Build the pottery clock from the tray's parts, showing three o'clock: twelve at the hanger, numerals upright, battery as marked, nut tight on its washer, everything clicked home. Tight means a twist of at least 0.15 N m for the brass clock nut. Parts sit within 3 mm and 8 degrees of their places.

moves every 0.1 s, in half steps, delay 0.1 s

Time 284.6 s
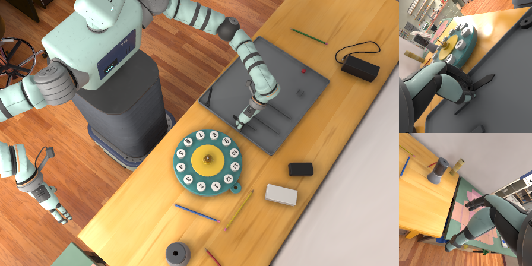C567 R403734293501600500554500416081t513490603i518589604m503590605e325710345 L547795385500600500565500576015t512475604i521448606m505448605e531748466

Lt501497500i499503499m500501500
Lt501492498i499503498m500501499
L501500504
Lt501490498i499504499m500503499
Lt501492498i499505499
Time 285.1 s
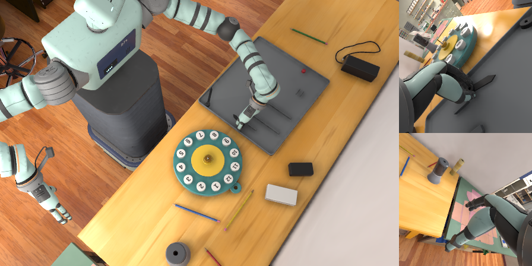C567 R403734293501600500554499416081t513490603i518589604m503590605e325710345 L547795386500600500565500576014t512475604i520449605m505449605e531748466

hold
hold
hold
L499484502
L498466501500498500500
L492440492500488500500
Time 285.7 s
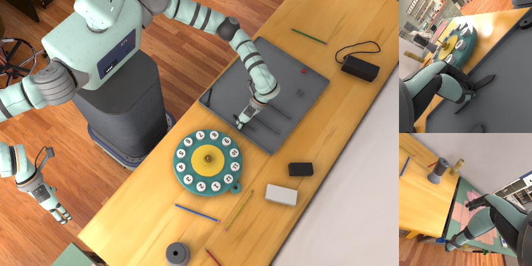C567 R403734293501600500554500416081t513490603i518589604m503590605e325710345 L547793386500600500565500576013t512475604i520450606m506449605e532746466

L481420484498476501500
L469416471498458501500
L459424455500440500500
L447448442501426502500
L438472432499418502500
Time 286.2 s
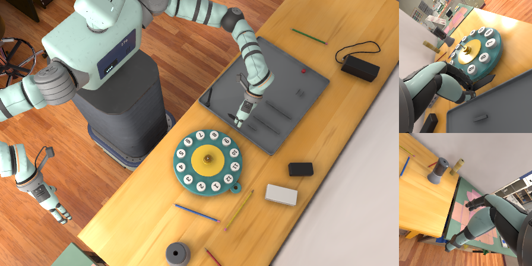C567 R402734293501600500554499416081t513490603i518589604m503590605e325710345 L540774377501600500531499595013t512475604i520450606m506449605e535736469

L434488427498418501500
L432494426498418501500
L432496426498416501500
L434498427498416501500
L443498437500422500500
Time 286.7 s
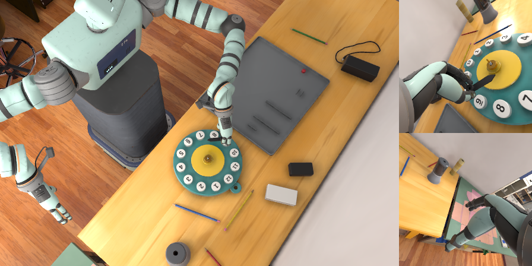C567 R403734293501600500554500416081t513490603i518589604m503590605e325710345 L522772356500600500455500589013t512475604i520450606m506449605e531732446

L453496449500430500500
L465496464499448498500
L478498479499466498500
L489502491500482500500
L496506499
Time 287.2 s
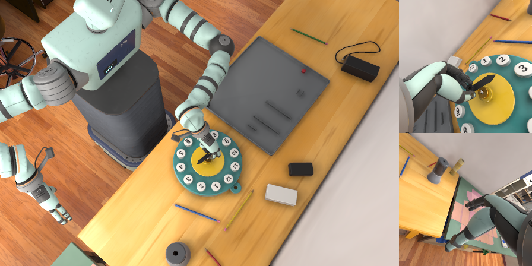C567 R402734293501600500554500416081t513490603i518589604m503590605e325710345 L512772345500600500418500557013t512475604i520450606m506449605e521730428

hold
hold
hold
L499500504500498500500
L499504504500496500500
